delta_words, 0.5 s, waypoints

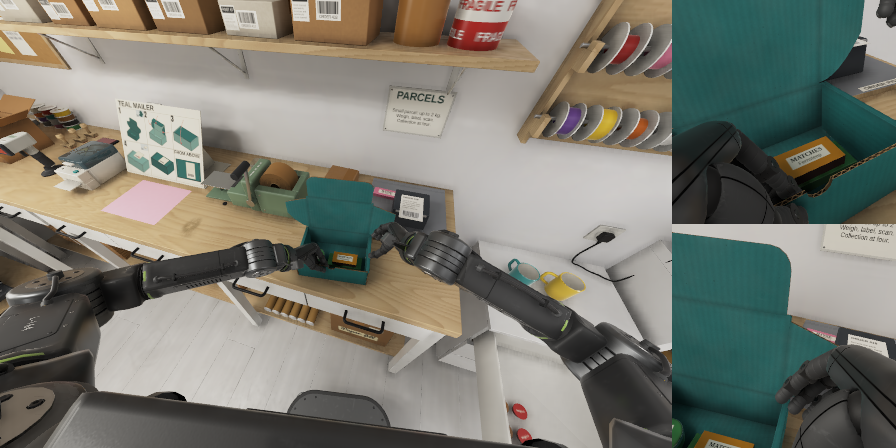R 95 450 325, -55 82 17, 29 0 96, 47, tips 12 9 105, 18 69 106, 3 69 106, -11 69 102, -23 71 92. L -35 557 325, 54 82 -17, -29 0 -96, 0, tips 13 -32 104, 18 -43 106, 4 -43 105, -11 -41 102, -23 -39 92. Base. Head 6 49. Camera 1483, 0 75 66, 100 0 0

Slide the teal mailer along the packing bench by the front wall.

R left 1 tipaway 0 open 1i500500500m500500500r500500500l499500499 L right 0 tipright 1 open 9t500508500i501491500m500493500r500493500l499492500 B500500500 E497498
